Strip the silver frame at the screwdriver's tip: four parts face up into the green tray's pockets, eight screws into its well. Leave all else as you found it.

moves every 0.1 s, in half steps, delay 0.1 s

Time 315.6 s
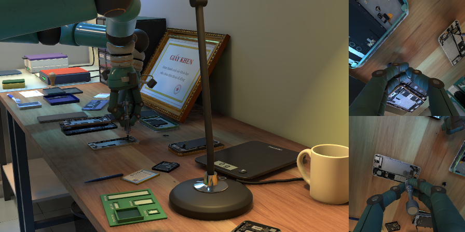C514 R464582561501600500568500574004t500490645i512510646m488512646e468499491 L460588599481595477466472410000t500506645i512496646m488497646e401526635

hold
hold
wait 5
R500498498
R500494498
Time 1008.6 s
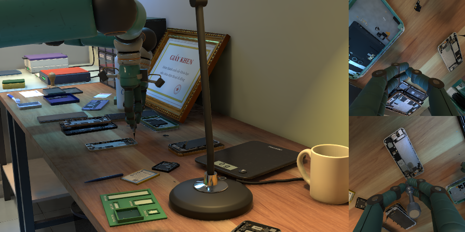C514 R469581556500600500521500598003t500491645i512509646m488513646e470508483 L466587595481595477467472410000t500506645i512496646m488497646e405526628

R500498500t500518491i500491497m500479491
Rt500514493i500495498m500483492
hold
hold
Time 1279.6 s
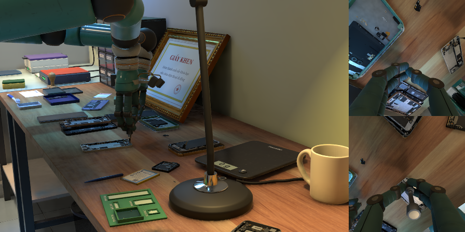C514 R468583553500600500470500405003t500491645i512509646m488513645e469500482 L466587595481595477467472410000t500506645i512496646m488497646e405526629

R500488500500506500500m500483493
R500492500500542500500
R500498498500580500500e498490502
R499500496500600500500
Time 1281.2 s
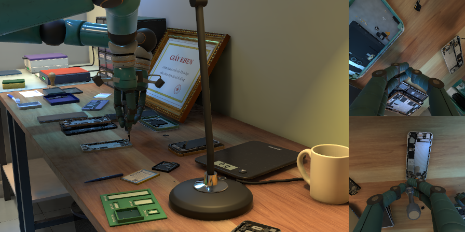C514 R466581552500600500467501594003t500491645i512509646m488513645e468494483 L466587595481595477467472410000t500506645i512496646m488497646e405526628

R498500502502596500500
R498500502500560502500
R500498502500522500500
R500500500500504500500t500518491i500492497m500479491
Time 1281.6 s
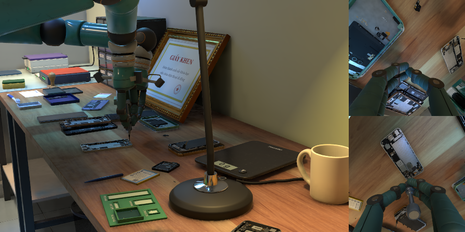C514 R466581553500600500522500598003t500491645i512509646m488513645e467493484 L466587595481595477466472410000t500506645i512496646m488497646e405526629

Rt500514493i500495498m500482492
hold
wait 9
R500496500
R500476498
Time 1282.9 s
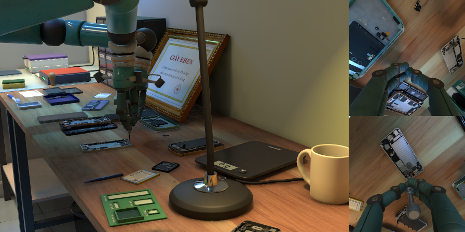C514 R466581553500600500522500598004t500490645i512509646m488513646e467493484 L466587595481595477466472410000t500506645i512496646m488497646e405526629

R501456496500502500500e492470487
R503458481500514500500
R504474465500524500500
R506490450500532500500
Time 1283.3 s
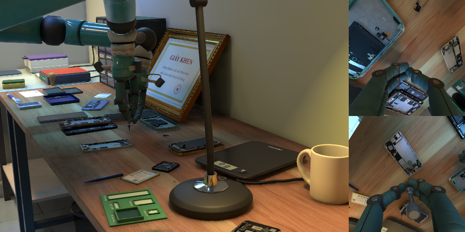C514 R466573549500600500530500595004t500490645i512509646m488513646e466488479 L466587595481595477467472410000t500506645i512496646m488497646e405526629

R507496444500536500500
R507500442500536500500
R507500442500536500500
R507500442500536500500
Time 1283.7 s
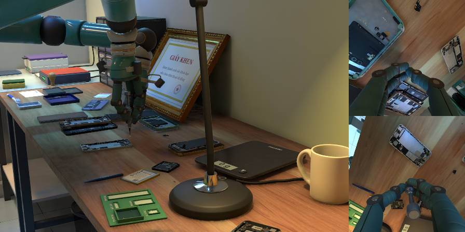C514 R468573537500600500555500584004t500490645i512509646m488513646e464487467 L466587595481595477467472410000t500506645i512496646m488497646e405526629

R507500442500536502500
R507500442500536502500e483494448
R507500442498536500500
R507500442498536500500
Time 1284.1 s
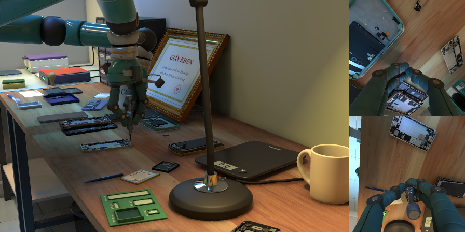C514 R469573526500600500573500569004t500490645i512509646m488513646e462487458 L466587595481595477467472410000t500506645i512496646m488497646e405526629

R507500442500536500500
R506500440500538500500
R507500442500536500500
R507500442500536500500
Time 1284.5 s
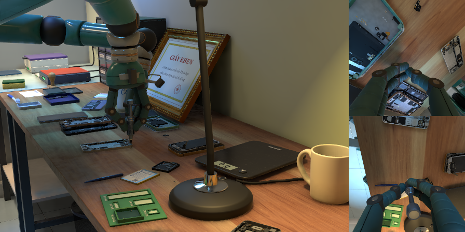C514 R470573512500600500590500543004t500490645i512509646m488513646e456488443 L466587595481595477467472410000t500506645i512496646m488497646e405526629

R507500442500536500500
R507500442500536500500
R507500442498536500500
R507500442498536500500
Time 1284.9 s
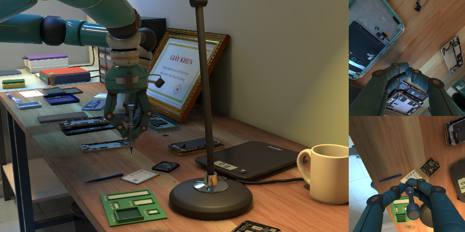C514 R472573499500600500598500518004t500490645i512509646m488513646e450490432 L466587595481595477467472410000t500506645i512496646m488497646e405526629

R507502442500536500500
R507500442500536500500
R506500440500536500500
R507500442500536500500
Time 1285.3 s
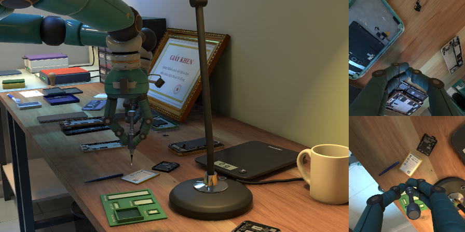C514 R474573487500600500600500490004t500490645i512509646m488513646e442493423 L466587595481595477467472410000t500506645i512496646m488497646e405526629

R507500442500536500500
R507500442500536500500
R505500442500536500500
R507500442500536500500
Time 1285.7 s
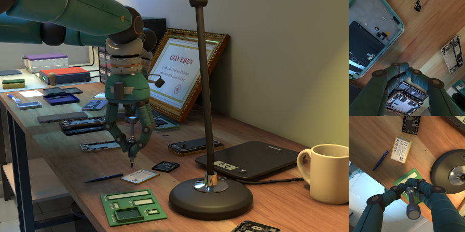C514 R475573475500600500593500464004t500490645i512509646m488513646e433495415 L466587595481595477467472410000t500506645i512496646m488497646e405526629

R507500442498536500500
R507500442498536500500e466514475
R507500442500538500500e464518476
R507500444500536500500
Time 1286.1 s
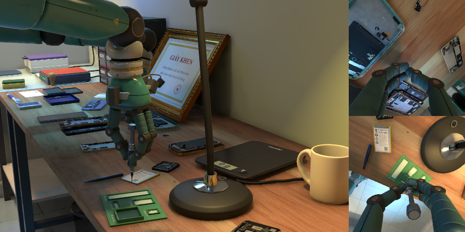C514 R476573464500600500582500443004t500490645i512509646m488513646e427497411 L466587595481595477467472410000t500506645i512496646m488497646e405526629

R505500442500536500500
R505500444500536500500
R506506448500534500500
R504520465500522500500
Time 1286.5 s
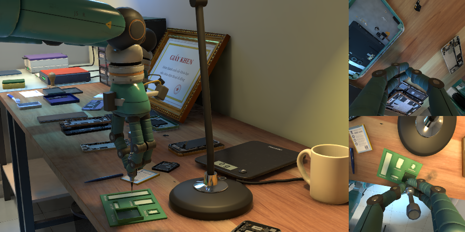C514 R478573450500600500561500421004t500490645i512509646m488513646e419500407 L466587595481595477467472410000t500506645i512496646m488497646e405526629

R503530483498510500500
R501522494
R500508500500500498500
hold
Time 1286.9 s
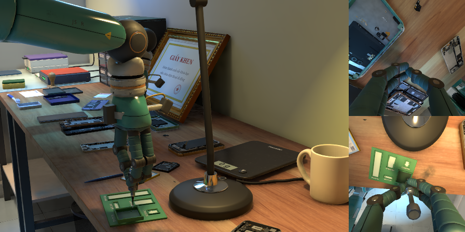C514 R478578448500600500558500418004t500490645i512509646m488513646e419500407 L466587595481595477467472410000t500506645i512496646m488497646e405526629

hold
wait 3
R500506500
R500512500
R500516500
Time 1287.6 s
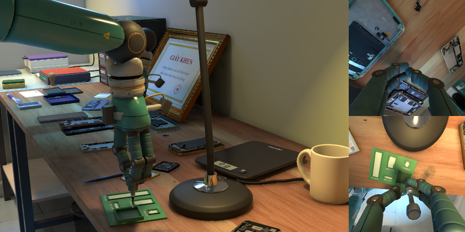C514 R478578448500600500558499418004t500490645i512509646m488513646e419500407 L466587595481595477467472410000t500506645i512496646m488497646e405526629

R500516500
R500514500
R500510500
R500508500
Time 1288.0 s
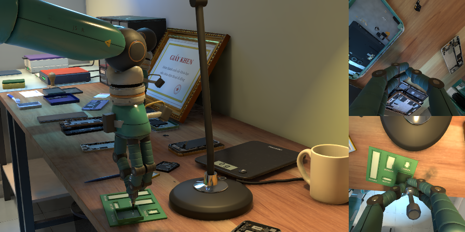C514 R478582448500600500558500419004t500490645i512509646m488513646e420499407 L466587595481595477466472410000t500506645i512496646m488497646e405526629

hold
R500504500
hold
hold
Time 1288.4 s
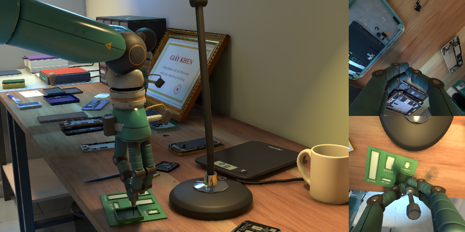C514 R478583448500600500558500419004t500490645i512509646m488513646e420499407 L466587595481595477466472410000t500506645i512496646m488497646e405526629

hold
hold
R500502500
hold
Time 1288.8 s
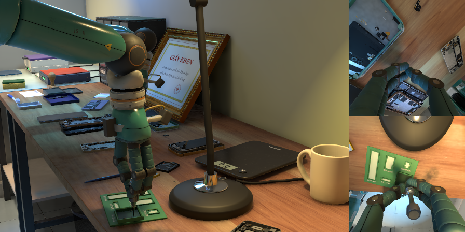C514 R478583448500600500558500418004t500490645i512509646m488513646e420499407 L466587595481595477467472410000t500506645i512496646m488497646e405526629

hold
hold
hold
R500502500
hold
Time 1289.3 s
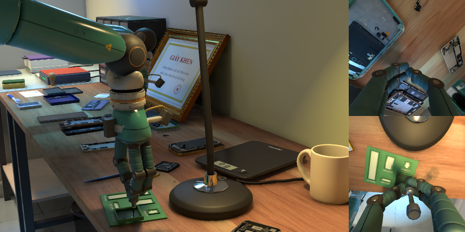C514 R478583448500600500558500418004t500490645i512509646m488513646e421499407 L466587595481595477467472410000t500506645i512496646m488497646e405526629

hold
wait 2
R500502500
Re500510498
hold
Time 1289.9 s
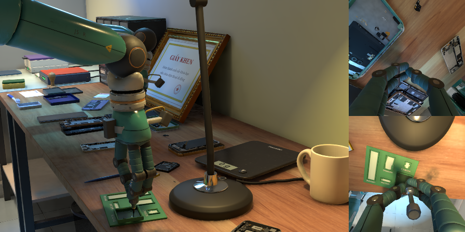C514 R478583448500600500558500419004t500490645i512509646m488513646e421500407 L466587595481595477467472410000t500506645i512496646m488497646e405526628

Rt500516492i500493497m500480491
Rt500514494i500495498m500482492
hold
hold
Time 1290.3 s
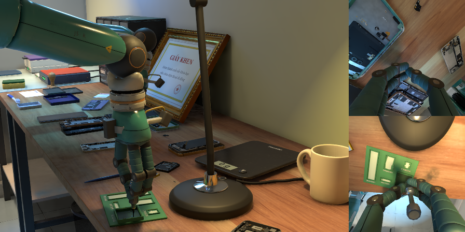C514 R478583448500600500558500418004t500490645i512509646m488513646e420500407 L466587595481595477467472410000t500506645i512496646m488497646e405526628

hold
R502500502
R503500504
R505500503
hold
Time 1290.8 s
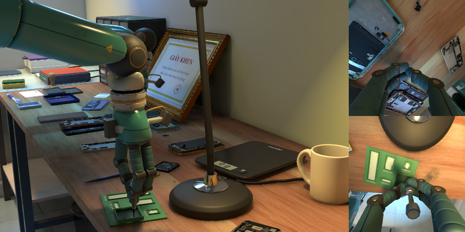C514 R478583449500600500558500418004t500490645i512509646m488513646e421500408 L466587595481595477466472410000t500506645i512496646m488497646e405526628

R502500502
R502498502
R502496502
R500494502
